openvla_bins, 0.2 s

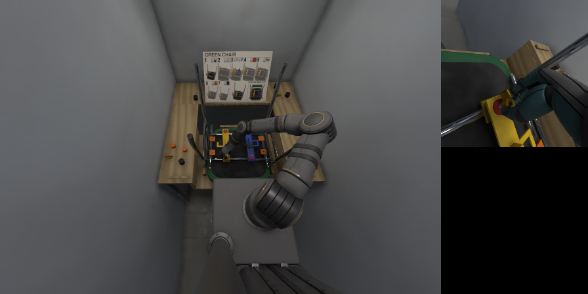R 36 46 854, 0 43 90, -86 46 -22, 10, tips 13 25 104, 20 48 105, 5 49 105. Base. Head 0 62. Camera 913, 0 -47 -88

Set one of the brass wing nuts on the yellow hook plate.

128 129 131 128 128 128 0 128 128 128 128 128 128 128 128 128 128 128 128 128 128
